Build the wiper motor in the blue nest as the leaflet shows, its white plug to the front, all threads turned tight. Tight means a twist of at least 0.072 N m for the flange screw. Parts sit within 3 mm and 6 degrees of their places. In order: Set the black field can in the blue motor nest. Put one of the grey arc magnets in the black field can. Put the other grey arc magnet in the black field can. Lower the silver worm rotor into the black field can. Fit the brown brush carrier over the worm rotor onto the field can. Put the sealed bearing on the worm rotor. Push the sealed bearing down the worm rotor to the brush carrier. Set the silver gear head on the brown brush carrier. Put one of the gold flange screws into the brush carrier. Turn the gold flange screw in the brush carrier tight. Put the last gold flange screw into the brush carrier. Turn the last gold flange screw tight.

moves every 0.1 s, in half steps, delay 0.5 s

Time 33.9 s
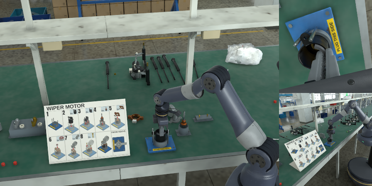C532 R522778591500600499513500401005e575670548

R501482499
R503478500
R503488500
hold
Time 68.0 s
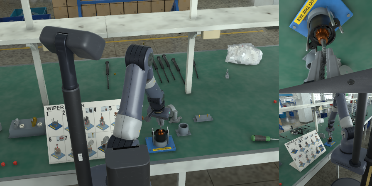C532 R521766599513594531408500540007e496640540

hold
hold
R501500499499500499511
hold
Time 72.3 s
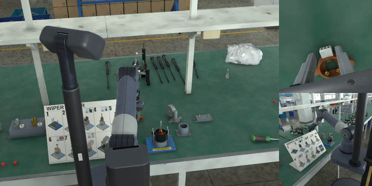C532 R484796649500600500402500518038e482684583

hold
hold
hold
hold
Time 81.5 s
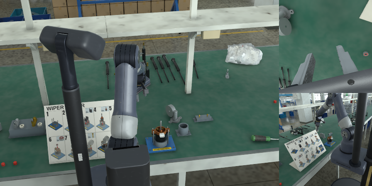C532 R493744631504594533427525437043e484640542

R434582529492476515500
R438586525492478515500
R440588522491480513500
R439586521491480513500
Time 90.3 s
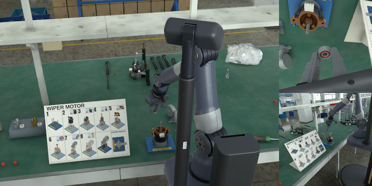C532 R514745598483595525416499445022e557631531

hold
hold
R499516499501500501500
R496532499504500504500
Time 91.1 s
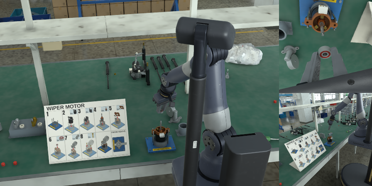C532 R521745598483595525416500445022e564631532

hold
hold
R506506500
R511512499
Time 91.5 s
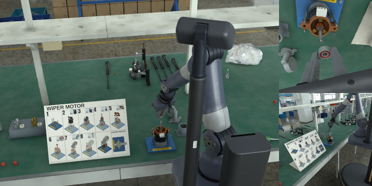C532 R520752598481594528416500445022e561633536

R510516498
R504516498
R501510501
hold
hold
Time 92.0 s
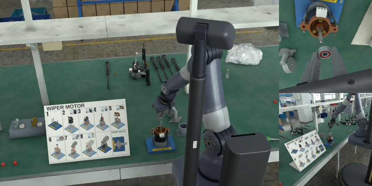C532 R520754598481594529417500445022e560633537

R501498499
R501500499
R501504499500500497500
R501508499
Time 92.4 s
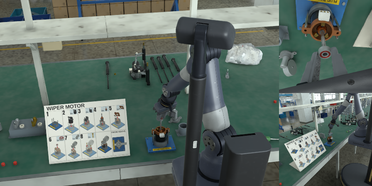C532 R521757598481594529417500445022e559634540

R501510499
R501510499
R501510499
R501514499
R503516500
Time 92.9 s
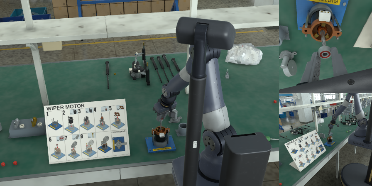C532 R521758598482594529417501445022e559634540

R504518498
R501500499500500500500
R501496499
hold
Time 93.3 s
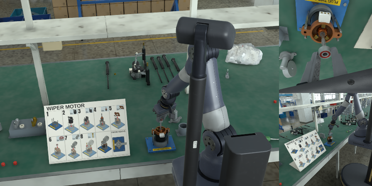C532 R521759598482594529417501445022e558635541

hold
hold
hold
R501498499500502500510
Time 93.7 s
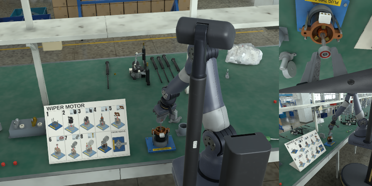C532 R521760598482594530417501445022e558635542

R503498497500502500507
hold
R503500500
R501498501499500499500
R501494499497500497500
R503490497493500496500
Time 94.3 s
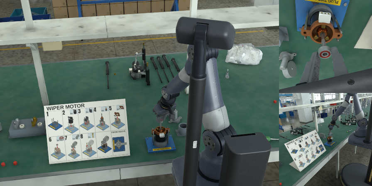C532 R521760598482594530416501445029e558635541

R501492499491500495500
R503496500490500494500
R503498500487498494500
R504500498485500492500
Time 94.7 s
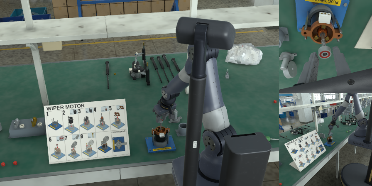C532 R521760598482594529416501445029e558635541

R503500497488500492500
R503498497488500492500
R503498497488500492500
R501498499488500492500
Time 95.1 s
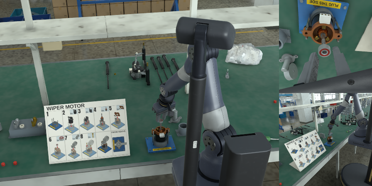C532 R521758598486596523416501445029e558635541

R501498499487500494500
R504498498487500494500
R504498498488500492500
R501500499490500494500
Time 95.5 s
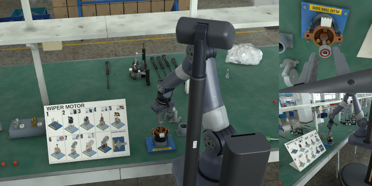C532 R521758597492599514416501445029e556636544

R501500499
hold
hold
R501498499500500500483
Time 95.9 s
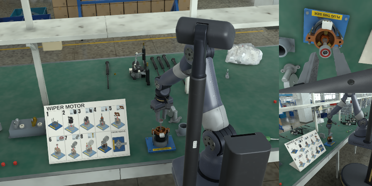C532 R522758597497600504417500445029e555638547

hold
hold
hold
hold
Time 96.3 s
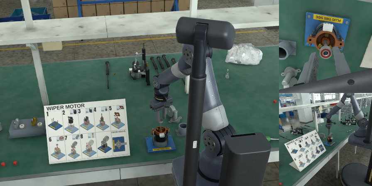C532 R522758597500600500417500445029e554639548

hold
hold
hold
R503500500
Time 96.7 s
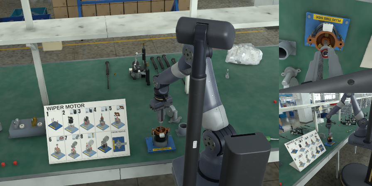C532 R522758597500600500417500445012e554639548

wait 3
R501506499
R501512499501498501500
R501516499
R503524497
R503532497
R501534499
R503534497
R504534498
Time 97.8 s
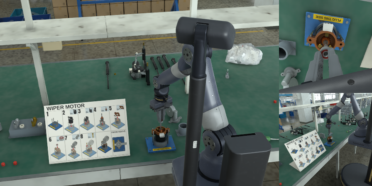C532 R522759597500600500417500444012e553639549

R504534498
R503534497
R503534497
R503532497
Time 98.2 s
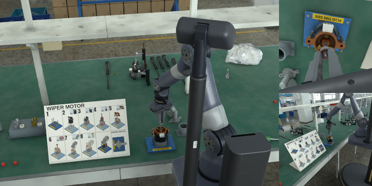C532 R522762597500600501417500444012e552640551

R503524497
hold
hold
hold
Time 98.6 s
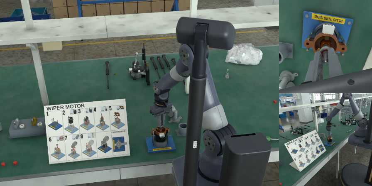C532 R522766597499600501417500444012e550642553

R504514496
R504518496
R503522497
R503522497
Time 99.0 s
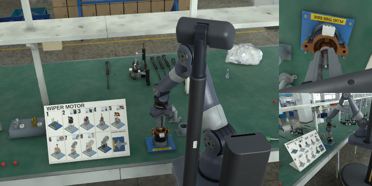C532 R521769597500600501417500444012e549643555

R504522498
R504524498
R501500499500500500500
hold
hold
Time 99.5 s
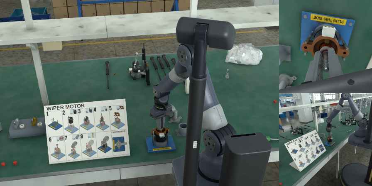C532 R521771597500600501417500444012e549644555

hold
hold
hold
R504486498499500499500
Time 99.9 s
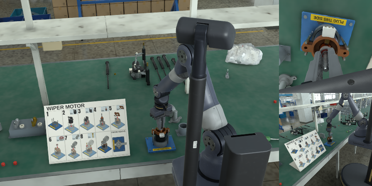C532 R521770597499600501417500444012e549644555

R504468498
R501444499
R503430505501500501500
R515444537510500506500
R526472574521500513533
R535502593526500513500
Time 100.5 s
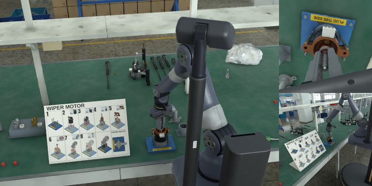C532 R522770597500600500417500444012e549643555

R543522597526502513500
R548534593523502510500
R554538590517500507500
R559540584510500506500
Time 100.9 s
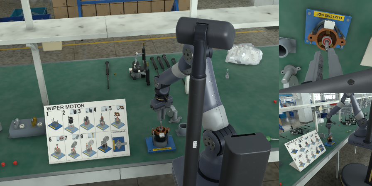C532 R523758600498600504417500444012e555639549

R564542581507500507500
R564540573506500505500
R559534563502500504500
R547526547500500503500
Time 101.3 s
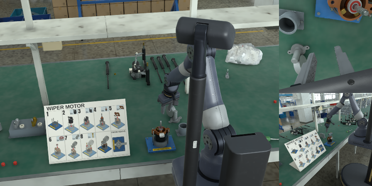C532 R531761621489597521416502445041e559641556

R530516529
R515506510501500501500
hold
R501500499
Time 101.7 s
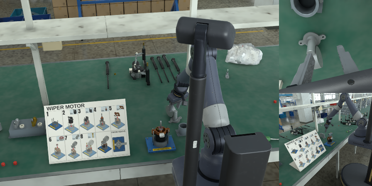C532 R543770639484595527416501445045e564650570

hold
R500500500
R496502504
R491508513501500501500
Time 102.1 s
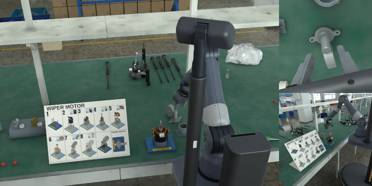C532 R550774646482595527417500445045e568655576

R488516519
R489526522
R490536518
R491542513
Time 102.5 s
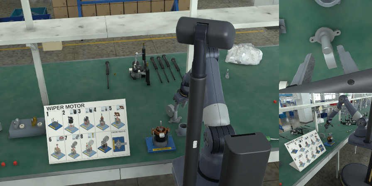C532 R550774646482595527417500445045e568655576

R492542512
R494540510
R495534509
R496526507
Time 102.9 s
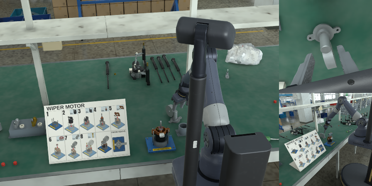C532 R548778650482594527417500445045e567659580

R497512503
R500502497
hold
R501498499501500501460
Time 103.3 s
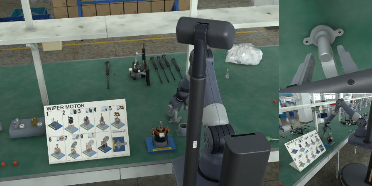C532 R546787654482595527417500445045e565666586

R501498499501500501460
R501498499500500500460
R501498499500500500467
hold
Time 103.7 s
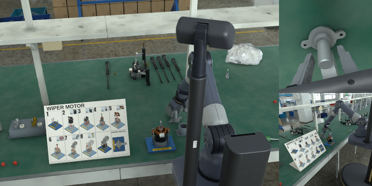C532 R545791655482594527417500445045e565669587

hold
hold
hold
hold
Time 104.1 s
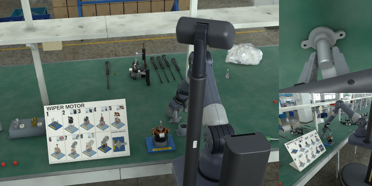C532 R545791655481594528417500445024e565669587

hold
R500498497
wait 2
R500490497
R498480496
R494460489500502500500
R485442478500506500500
R474426463500508500500
R467424450500510500500
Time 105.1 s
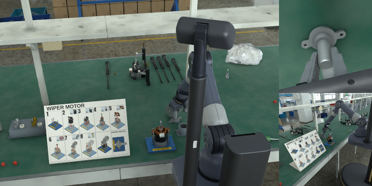C532 R545791655481594528416500445024e565669587

R463424443499512501500
R464426438499512501500
R466430435499512501500
R465432431499512501500
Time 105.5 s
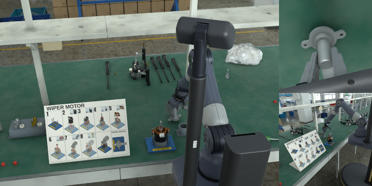C532 R543783652482594528415500447024e564663583

R467436428499514501500
R469440424500516500500
R471448418500516500500
R472456414500516500500
